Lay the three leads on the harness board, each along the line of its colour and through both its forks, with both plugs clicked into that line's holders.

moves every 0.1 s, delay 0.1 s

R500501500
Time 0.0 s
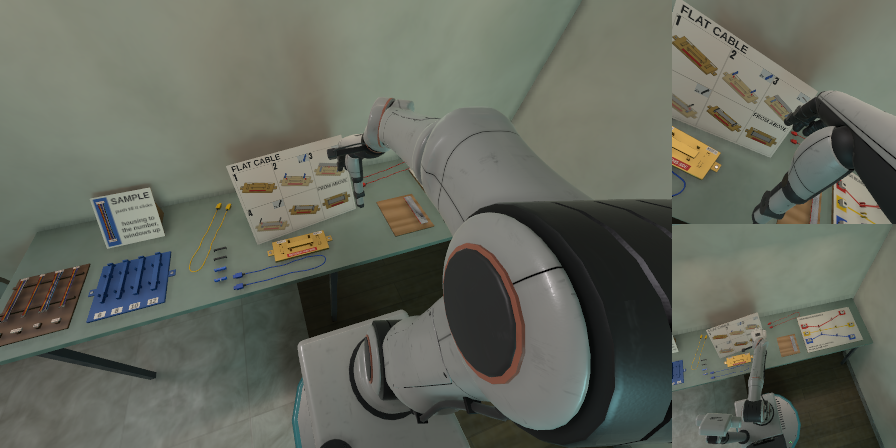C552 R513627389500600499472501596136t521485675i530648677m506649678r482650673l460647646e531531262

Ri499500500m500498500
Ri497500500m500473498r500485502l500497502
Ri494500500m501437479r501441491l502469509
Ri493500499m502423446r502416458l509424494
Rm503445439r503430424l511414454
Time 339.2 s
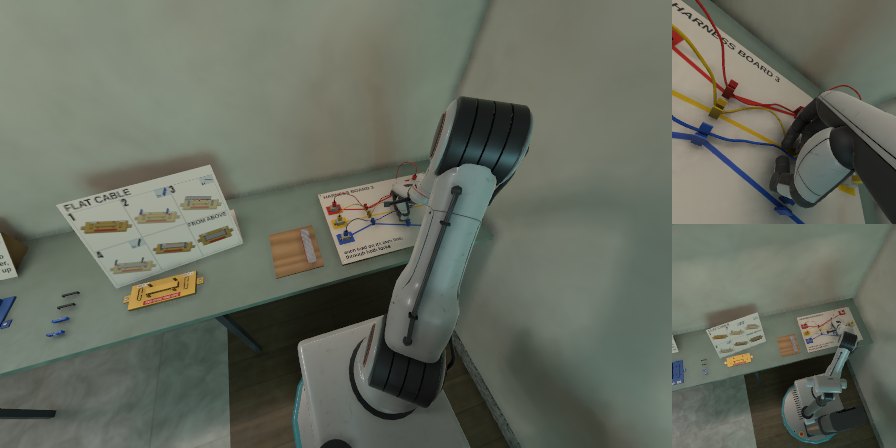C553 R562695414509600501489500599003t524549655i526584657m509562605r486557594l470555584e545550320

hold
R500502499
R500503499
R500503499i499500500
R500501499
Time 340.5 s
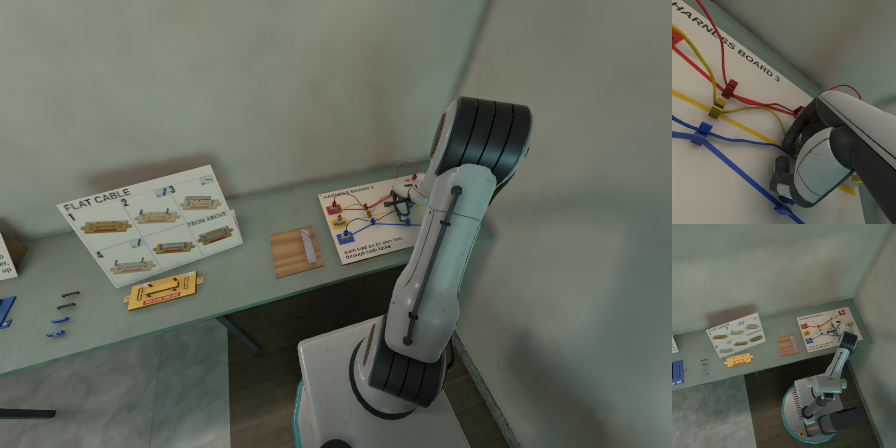C553 R562695414509600501490500599002t525549655i525584657m509562605r486557594l470555585e545550320

Rt500504500i501495500
Rt500503500i501495500
Rt500503500i501495500
Rt500504500i500495500
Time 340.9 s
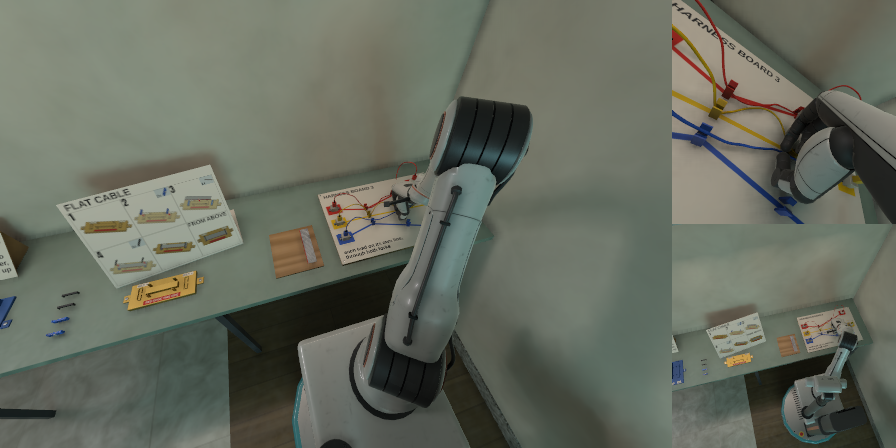C553 R562695414509600501489500599000t525556655i527578657m509562605r486557594l470555585e545550320

Rt500504500i500495500
Rt500505499i501495499
Rt500505499i501495498
Rt500506499i501495498
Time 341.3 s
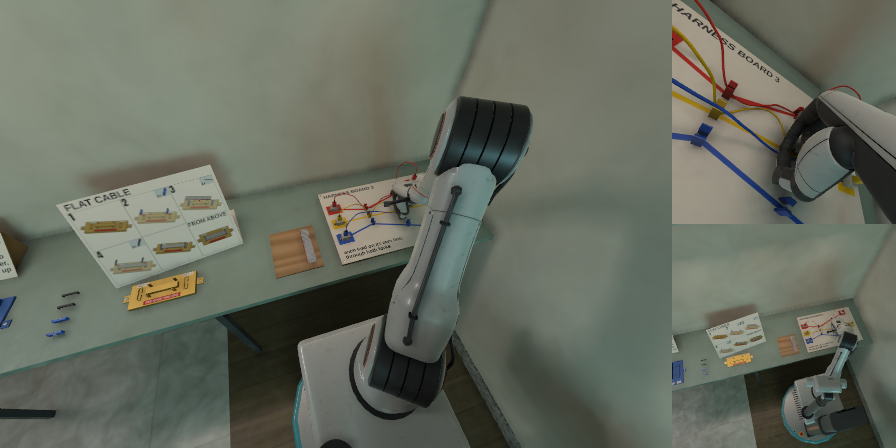C553 R562695414509600501489500599000t524558656i527575658m509562605r486557594l470555585e545550320

Rt500503498i500497498l500500499
Rt501506496i501494496m500500496r500500496l500501497
Rt501509495i502491495l501501496
Rm500500495r500500496l501501496
R500501499i501491495m500500495r500500496l501501496
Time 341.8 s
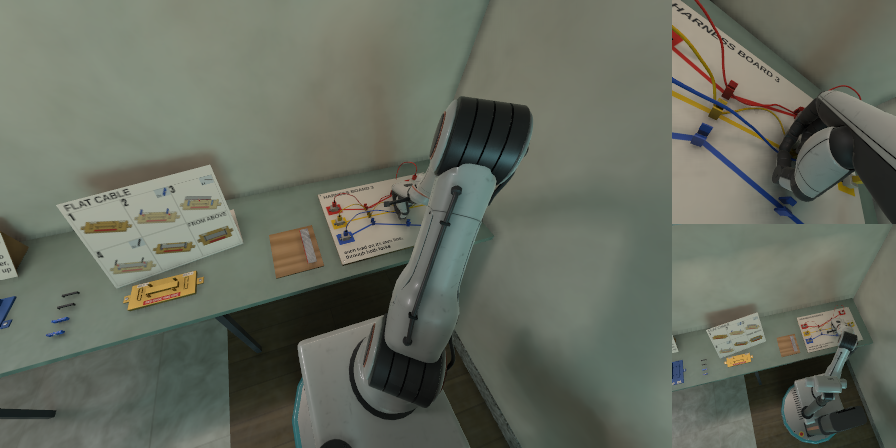C553 R562695414509600501490500599000t525558655i527575657m509562602r486557591l470556582e545550320

R499496497500501501500r500500496
R499490495500503503500m500500496r500501496l501501497
R499485489500505504500m500500496r500501496l500501497
R500486482500508504500m500500496r500501496l500501497
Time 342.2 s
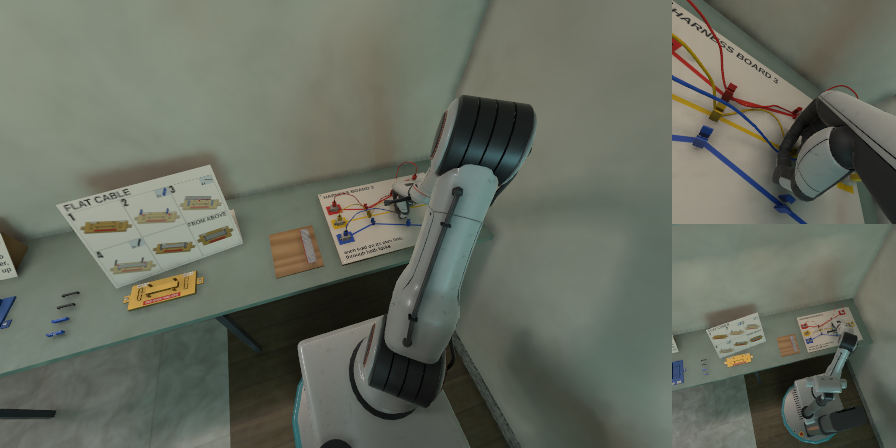C553 R562692413506600501493500600000t524559656i526575658m509562596r486558586l470558577e544548316

R502490476500510503500m500500496r499501496l500501497
R504496474499510503500m500500496r499501497l500501497
R504500476499510502500m500501497r499502498
R504502481500509501500m500501497r500502498
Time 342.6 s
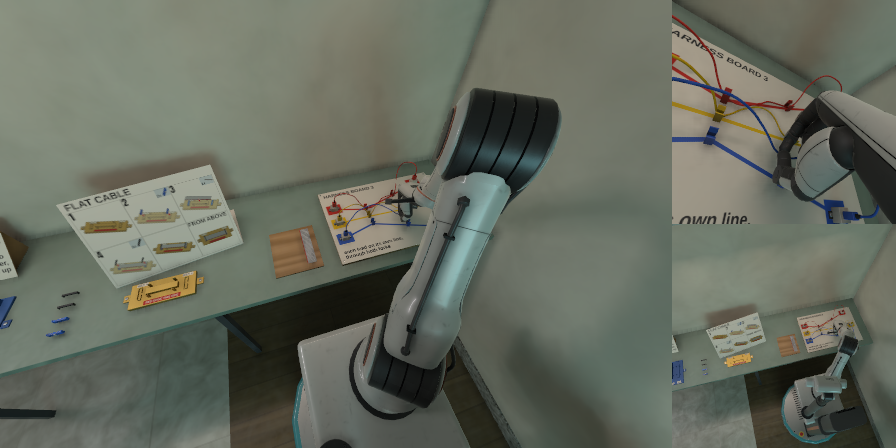C553 R563687404501600500506500600000t524559656i526575658m509562592r486558581l469559574e543543310

R503503487500506501500l500500499
R502503492499503500500m500501499r500502499
R500502496499502500500
hold
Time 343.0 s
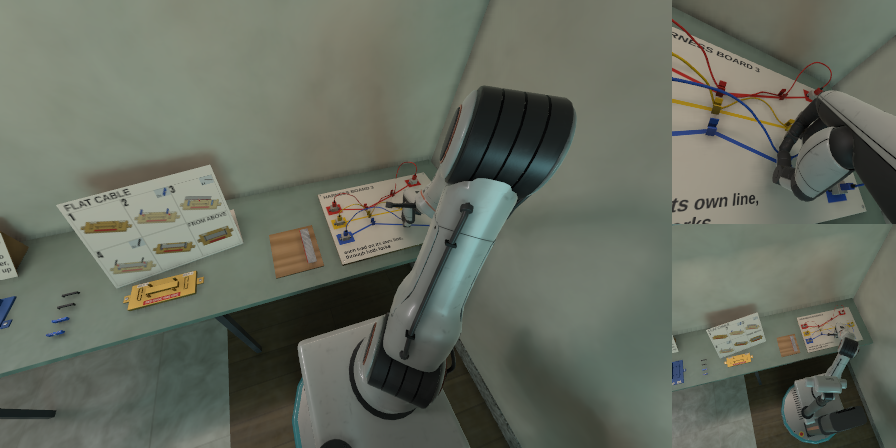C553 R564688398500600500516500599000t524559656i526575658m509564589r486561579l469559572e542542306

hold
hold
hold
R500502500
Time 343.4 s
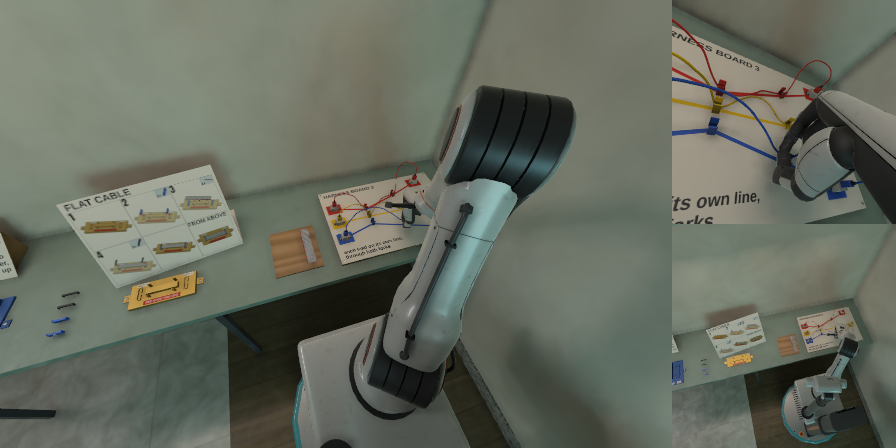C553 R564688397500600500517500599000t524559656i526575658m509564589r486561579l469559572e542542306

hold
hold
R500501500
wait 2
R499502500500504501500
R498504500501509502500
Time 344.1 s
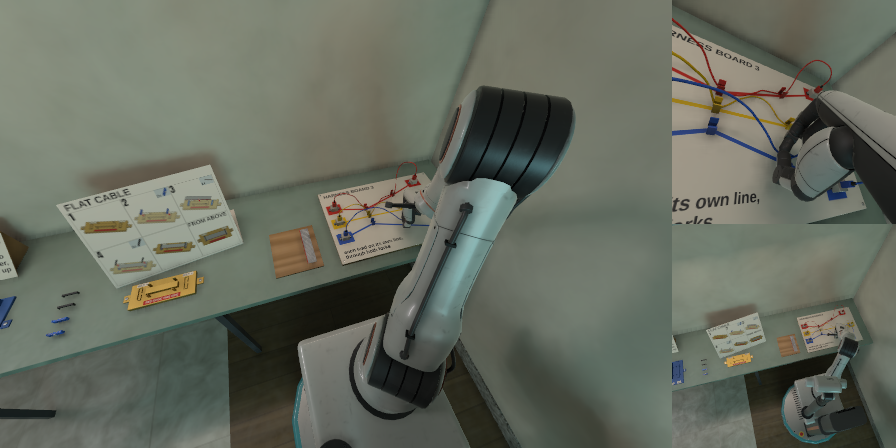C553 R564688398500600500516500599000t524559656i526575658m509564589r486561579l469559572e542542306

R498506499501510502500
R500507498500509502500
R500508499500507501500
R500509499500505500500
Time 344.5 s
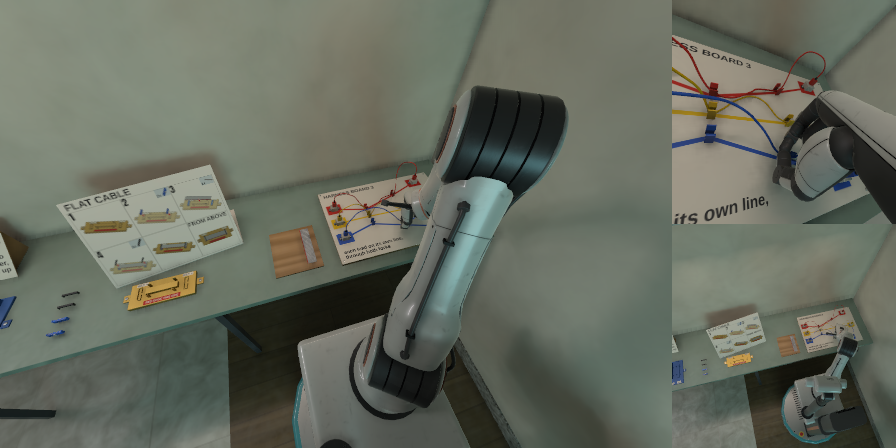C553 R564690398496600501530500596000t524559656i526575658m509564589r486561579l469559572e541542308

R500510498500503500500
R501509498
R501507498
R501505498
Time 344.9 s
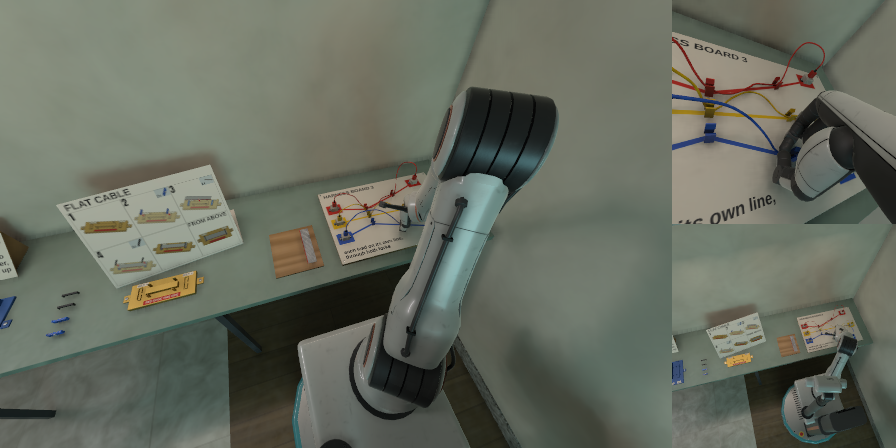C553 R564694397496600501534500594000t524559656i526575658m509564589r486561579l469559572e541544310

R500504499
R500502500
hold
hold
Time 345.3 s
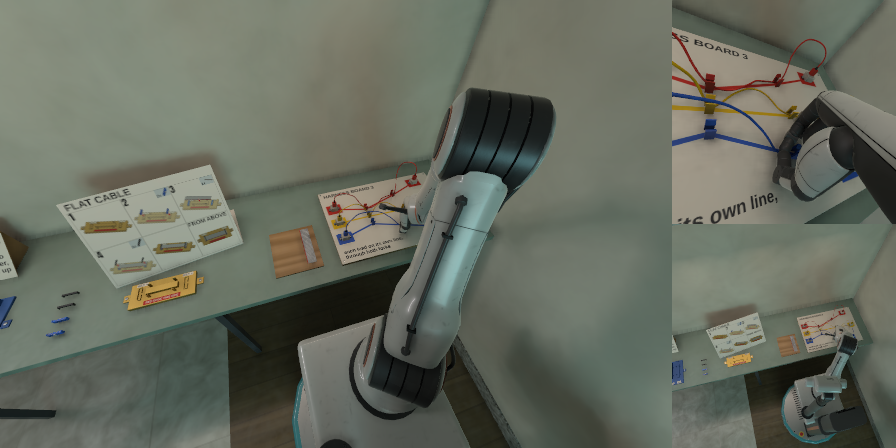C553 R564695397496600501534500594000t524559656i526575658m509564589r486561579l469559572e542544311

R496499501501497500500
R493498502501493500500
R492499502501491500500
R491501502500490502500
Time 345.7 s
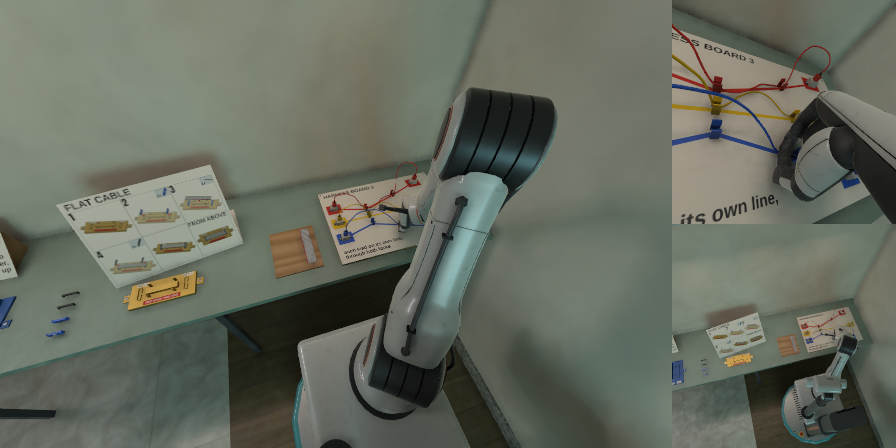C553 R562694398496600502526499597000t524559656i526575658m509564589r486561579l469559572e542544311

R490501502500490503500
R491501502501490503500
R490501502501489503500
R492502501500491503500
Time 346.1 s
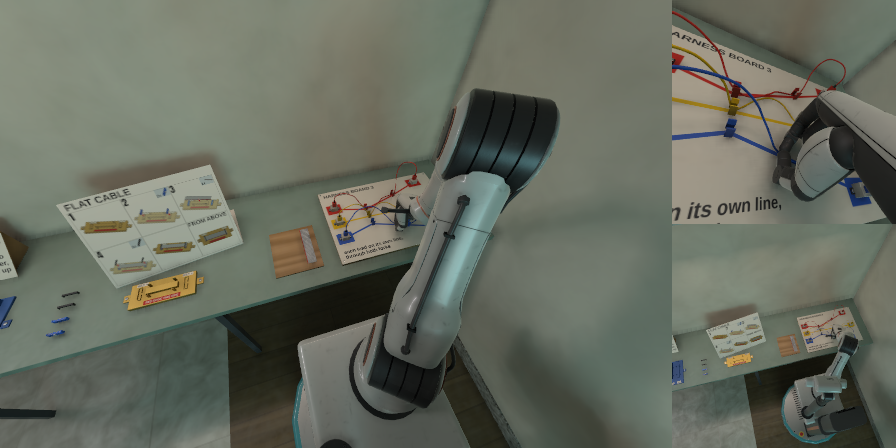C553 R558694399493600502512499599000t524559656i526575658m509564589r486561579l469559572e543544311

R495502500500495503500
hold
hold
hold
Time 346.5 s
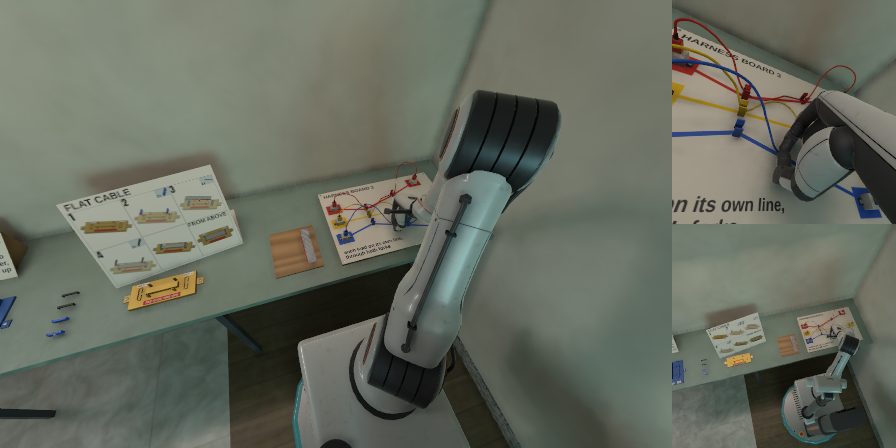C553 R556694399490599501506499600000t524559656i526575658m509564589r486561579l469559572e544545312

Rt501507495i502492495m500500501l500500501
Rt500499497i500500497m500498506r500499502l501500503
Rt500489500i499511499m500496509r500497508l502496506
Rt500484501i498516500m500498513r500496512l501497510
Rt500486501i498514501l501498508
Rm500501506r500499507l500500505
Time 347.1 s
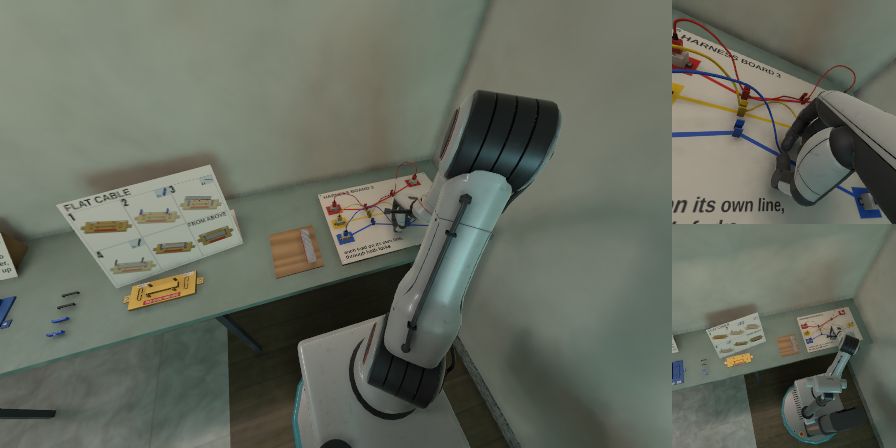C553 R556694399490599501506499600002t524549655i525584656m509560598r486558587l470556579e545545312

Rm500501503l501500503
hold
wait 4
R500500499
R500496499
